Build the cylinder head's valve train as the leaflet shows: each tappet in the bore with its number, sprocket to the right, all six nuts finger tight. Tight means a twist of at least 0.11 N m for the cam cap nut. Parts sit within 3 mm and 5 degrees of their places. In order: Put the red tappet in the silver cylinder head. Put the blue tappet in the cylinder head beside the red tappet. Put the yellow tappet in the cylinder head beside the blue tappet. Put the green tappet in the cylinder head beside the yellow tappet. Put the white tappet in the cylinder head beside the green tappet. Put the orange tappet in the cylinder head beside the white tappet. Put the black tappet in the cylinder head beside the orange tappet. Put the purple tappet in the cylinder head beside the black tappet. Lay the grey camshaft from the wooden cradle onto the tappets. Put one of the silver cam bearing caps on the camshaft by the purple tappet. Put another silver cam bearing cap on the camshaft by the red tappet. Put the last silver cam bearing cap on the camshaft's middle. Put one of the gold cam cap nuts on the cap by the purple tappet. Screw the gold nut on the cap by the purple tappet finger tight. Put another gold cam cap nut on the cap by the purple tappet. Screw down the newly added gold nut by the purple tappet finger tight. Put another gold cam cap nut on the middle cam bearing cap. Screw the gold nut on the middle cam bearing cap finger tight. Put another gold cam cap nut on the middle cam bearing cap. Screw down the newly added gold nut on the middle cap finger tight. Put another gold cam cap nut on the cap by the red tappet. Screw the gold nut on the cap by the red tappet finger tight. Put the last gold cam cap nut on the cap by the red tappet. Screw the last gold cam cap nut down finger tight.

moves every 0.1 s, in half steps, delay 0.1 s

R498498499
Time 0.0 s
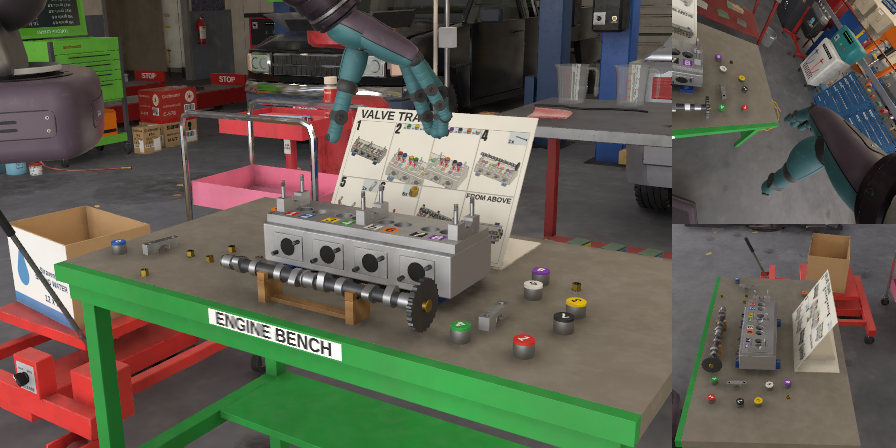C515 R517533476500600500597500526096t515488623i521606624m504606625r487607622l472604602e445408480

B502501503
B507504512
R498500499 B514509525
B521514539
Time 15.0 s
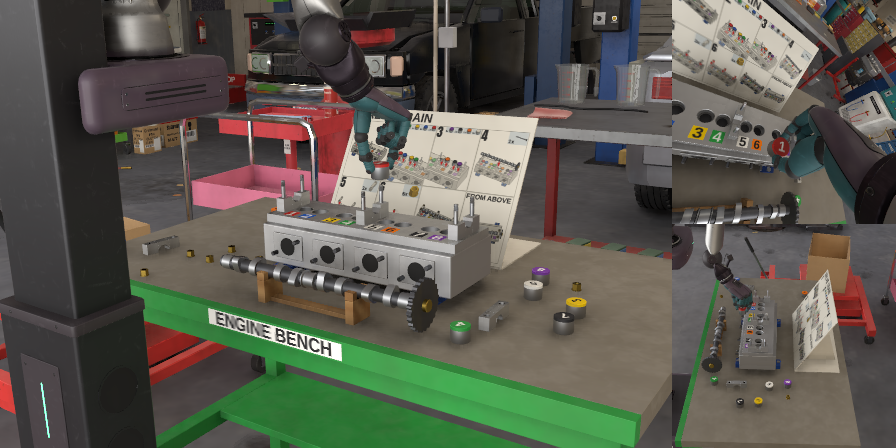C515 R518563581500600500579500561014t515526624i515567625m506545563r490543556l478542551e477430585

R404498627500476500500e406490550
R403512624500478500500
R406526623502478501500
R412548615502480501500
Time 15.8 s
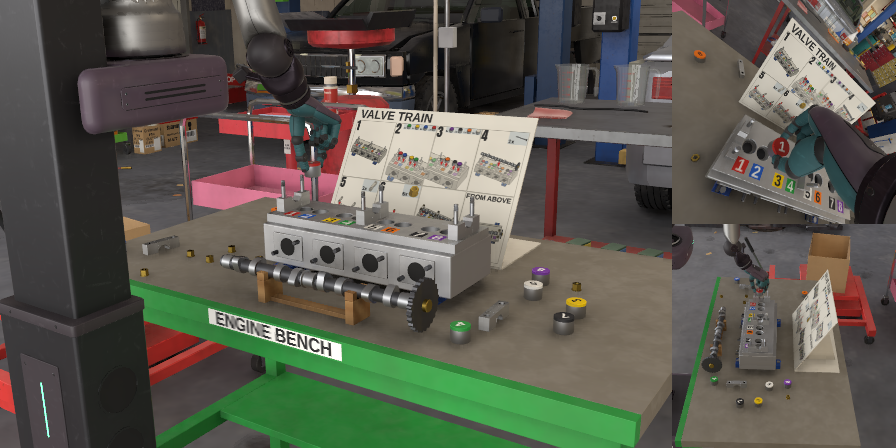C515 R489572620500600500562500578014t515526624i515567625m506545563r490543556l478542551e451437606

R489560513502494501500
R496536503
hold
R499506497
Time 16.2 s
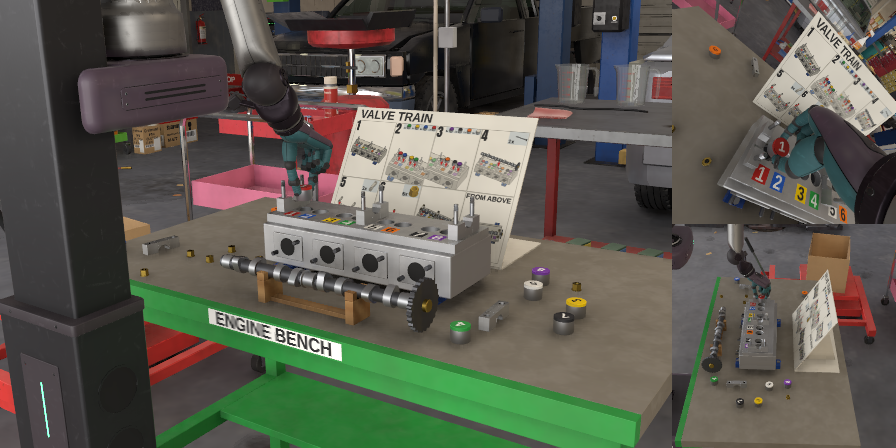C515 R485584625500600500559500581014t515526624i515567625m506545563r490543556l478542551e450448613

hold
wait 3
R502498496
R503498495
hold
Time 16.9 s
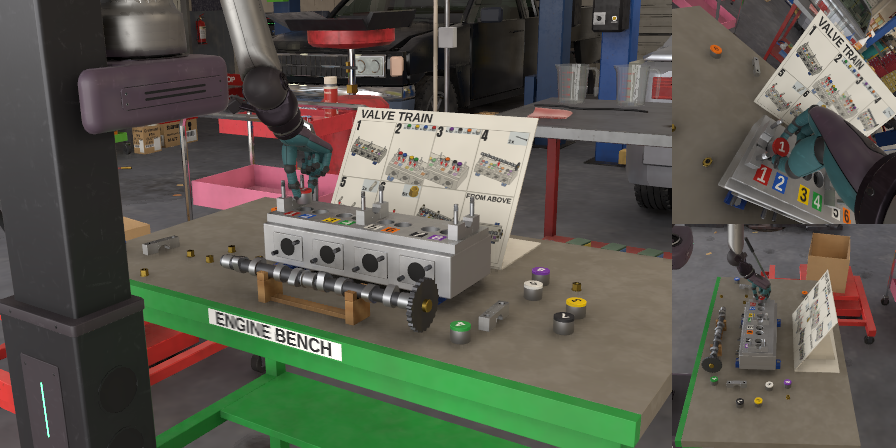C515 R485585625500600500558500581014t515526624i515567625m506545563r490543556l478542551e450449614

R503498495
hold
hold
hold
R498502495
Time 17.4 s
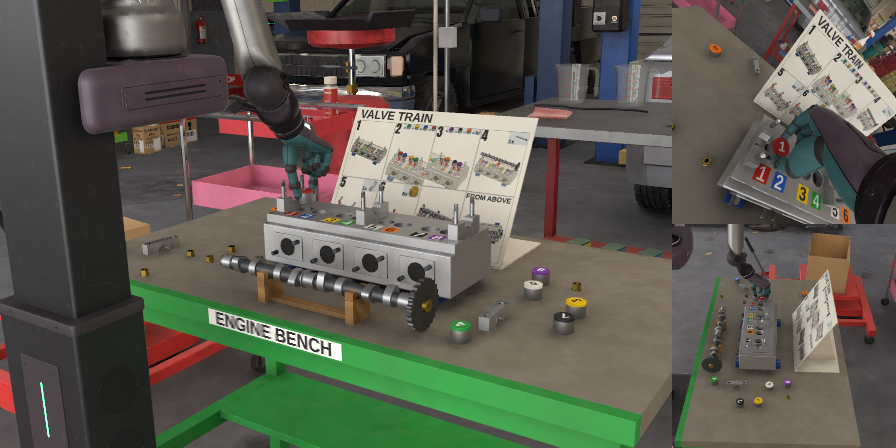C515 R485585624500600500558500581014t515526624i515567625m506545563r490543556l478542551e451449614

R496506494
hold
hold
hold
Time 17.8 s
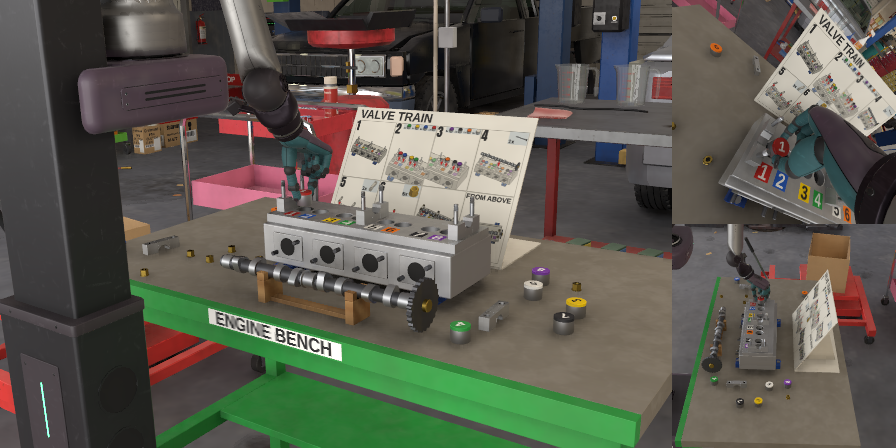C515 R485585624500600500558500581014t515526624i515567625m506545563r490543556l478542551e451450614

hold
R499502497
R496506498
R496514498
R499518497
R501522498
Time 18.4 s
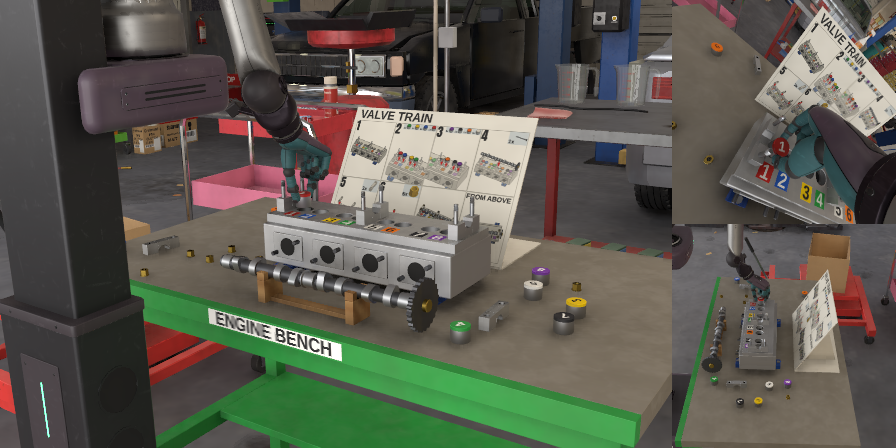C515 R485587624500600500558500581014t515526624i515567625m506545563r490543556l478542551e451451615

R501520498
hold
hold
R497506496
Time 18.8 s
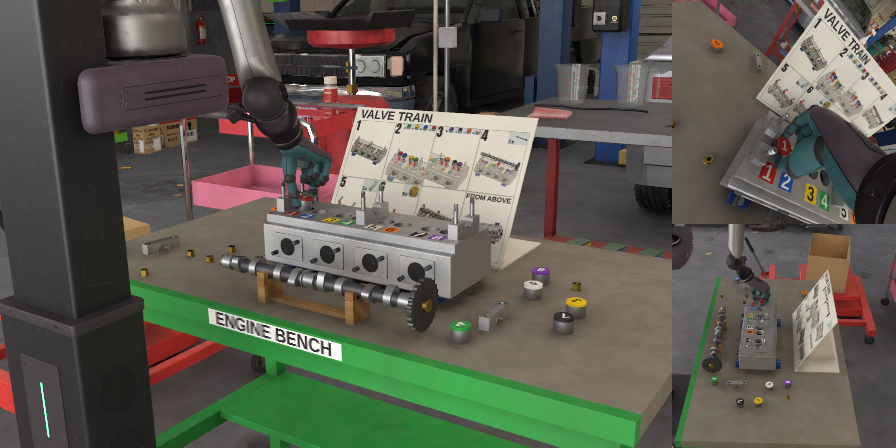C515 R485589624500600500559500581014t513527624i515568625m506545563r490543556l478542551e451454616

hold
hold
R497496496
R498486495
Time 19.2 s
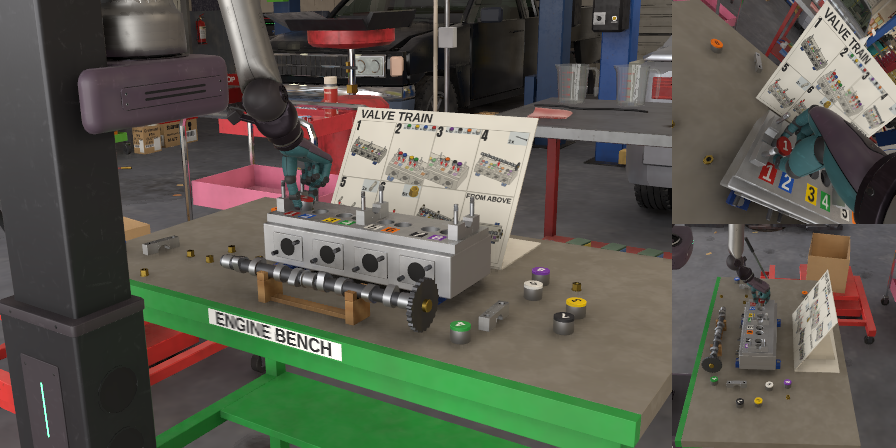C515 R485590624500600500559500581014t513528624i515568625m506545563r490543556l478542551e451455616

R498478495
R500474496
R501478498
R501484498
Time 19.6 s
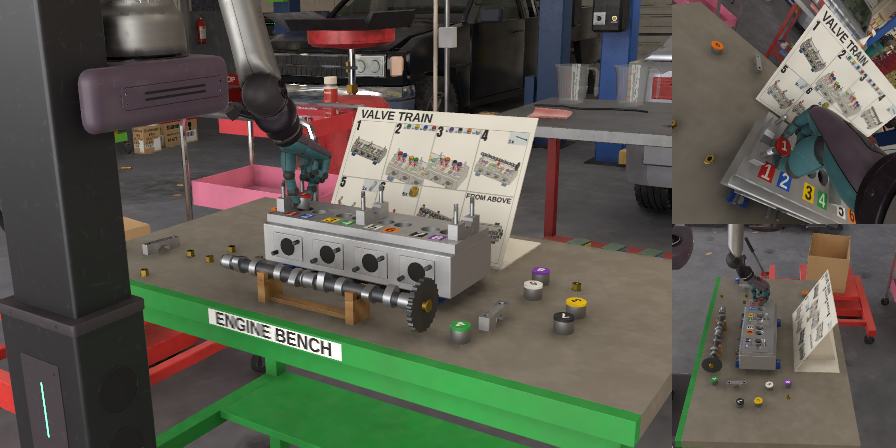C515 R484587624500600500558500581014t514527624i515568625m506545563r490543556l478542551e451452615

hold
hold
hold
hold
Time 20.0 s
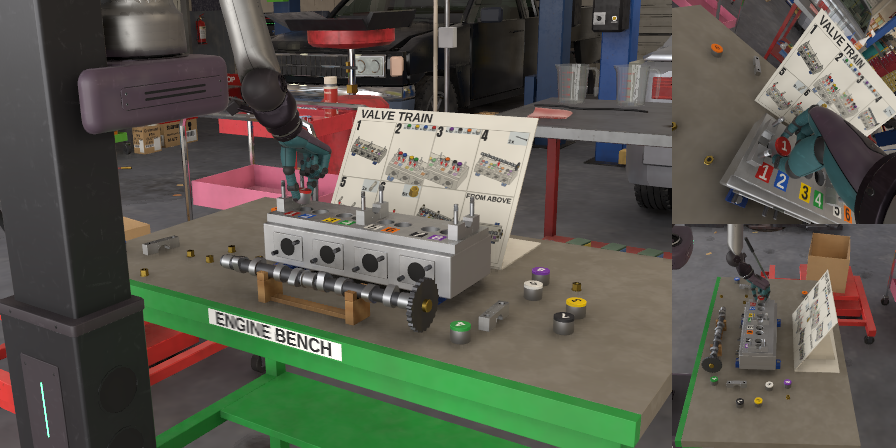C515 R485585624500600500558500581014t514527624i515568625m506545563r490543556l478542551e451450614

R499500497502500492500
R499500497504500484500
R497500496505500476500
R500500496505500476500
R500500496504500482500
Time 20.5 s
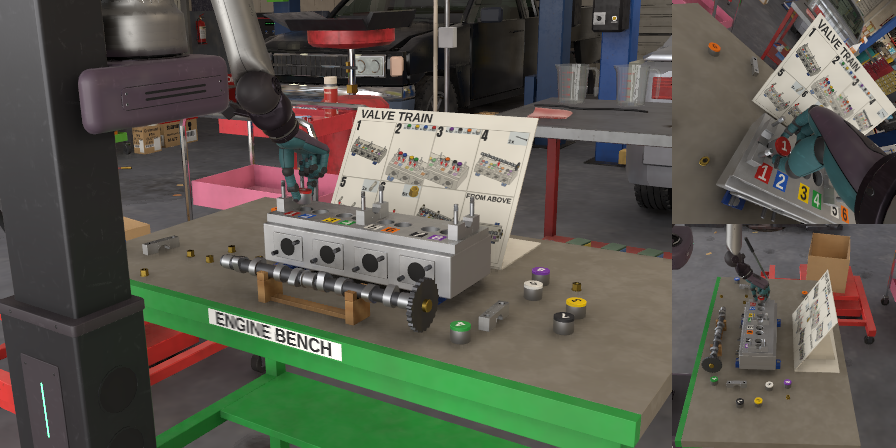C515 R485585624507600502558495581014t514527624i515568625m506545563r490543556l478542551e445453616

R502500496
hold
R501500498501500498500
hold
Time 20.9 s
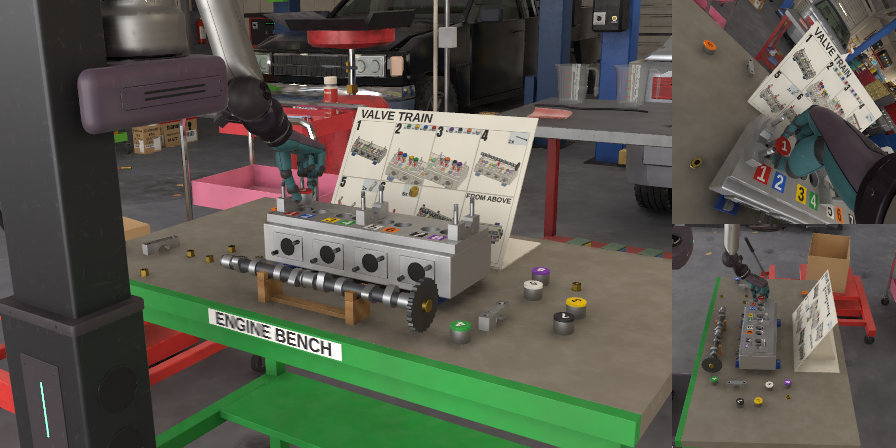C515 R485586624514599503558489581014t514527624i515568625m506545563r490543556l478542551e440456619

hold
hold
hold
R499500497
R499504497
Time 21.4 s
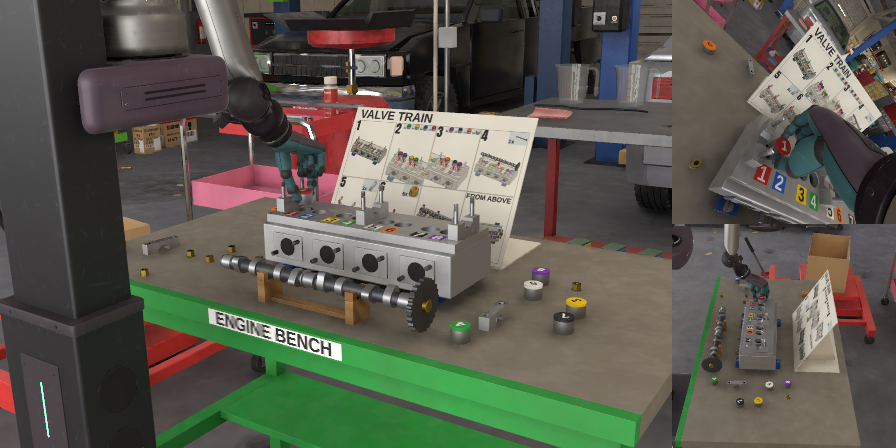C515 R485586624515599503558489581014t514527624i515568625m506545563r490543556l478542551e439457619

R499512497
R499518497
R501522498
R501520498
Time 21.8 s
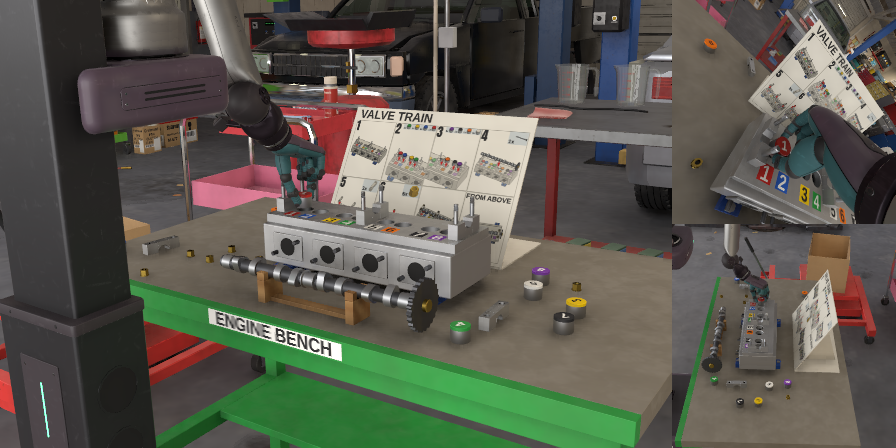C515 R485588624515599503557489581014t514527624i515568625m506545563r490543556l478542551e439458619

R502514496
hold
hold
hold
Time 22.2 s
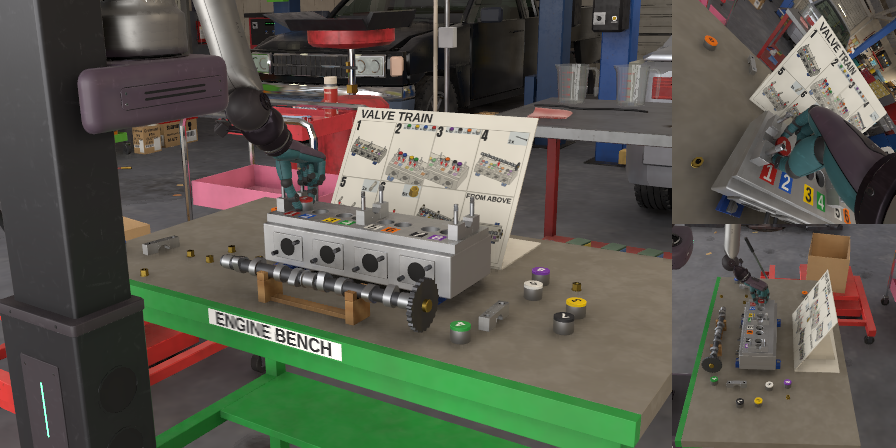C515 R485590624515599503558489581014t514527624i515568625m506545563r490543556l478542551e440461620

R499502497t502508498i501492498
Rt501503500i501497500
R499500497t500499500i500501500
Rt500496500i500503500
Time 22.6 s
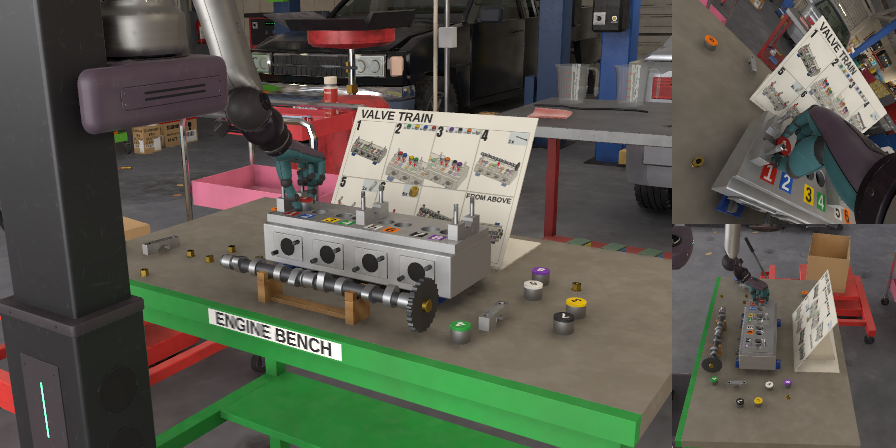C515 R485590624515599503558489581014t513527624i515569625m506545563r490543556l478542551e440461620

Rt501494500i500504500
Rt501480500i500516500m500499505r500498504l500498504
Rt502476500m500499506r500499504l500499503
Rt502476499i500511500m500500506r500498507l501498506
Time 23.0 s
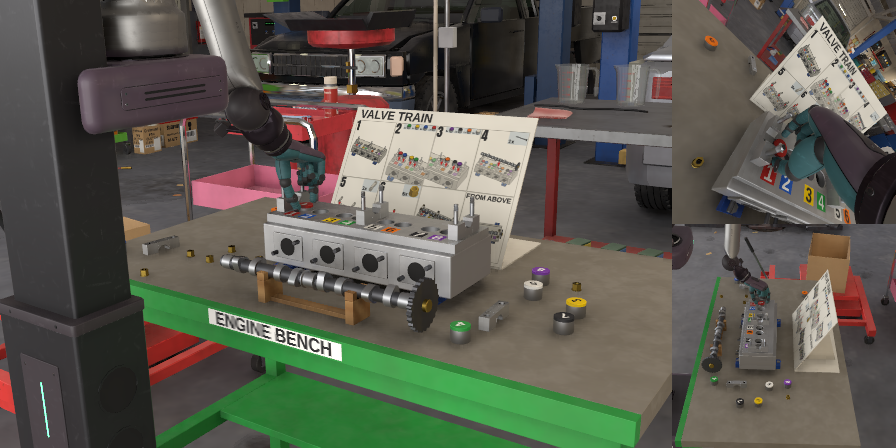C515 R485590624515599503558489581027t513519624i515579626m506544565r490542558l478541553e440461620

Rt503481499i500503500m500500506l500500503
R500500496t503487499m500500506r500500504l500500503
R500482496r500500502l500500502e489486495
R497458496500498500500t502496500r500500502
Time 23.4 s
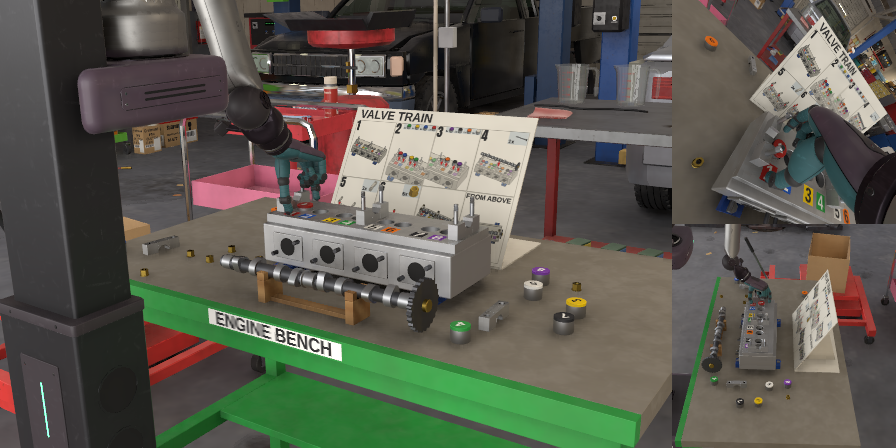C515 R485589624515599503558489581050t516499623i515586626m506544573r490541564l478540557e440460620

R491420500500494500500t500505501
R476394504499488502500t498510501r500500502l500500501
R444392510501482503500t498510501
R409408517500478504500
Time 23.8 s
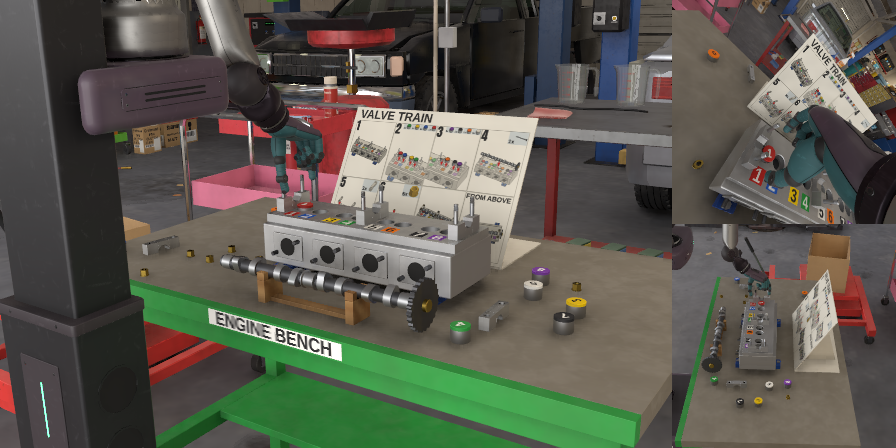C515 R482577625514599503554489583046t516503624i515586626m506544574r490541566l478540558e437449615

R375444527497474505500t500503500l501499501
R354476533497470505500e408462466
R346508536497468505500e407496485
R345528535497466505500e411516496
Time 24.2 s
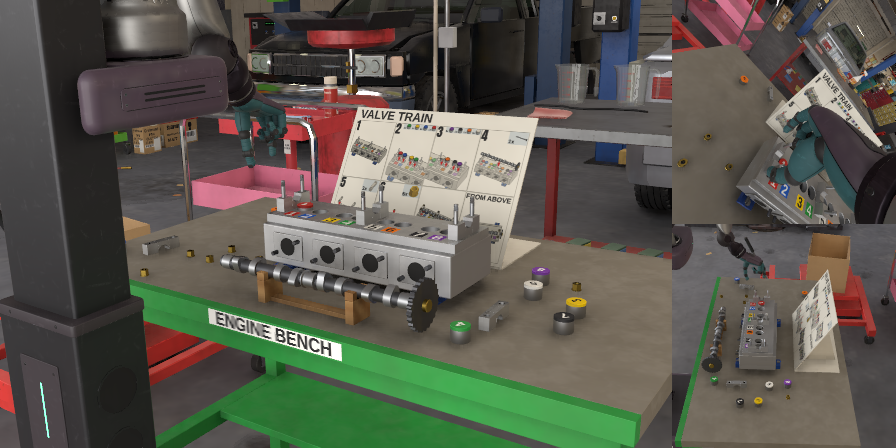C515 R462568629511599504541491591042t515508624i515586626m506544574r490541566l479539560e426435606

R346546536496464507500e418532504
R348554532496464507500
R352562534496464507500
R353568532496464507500
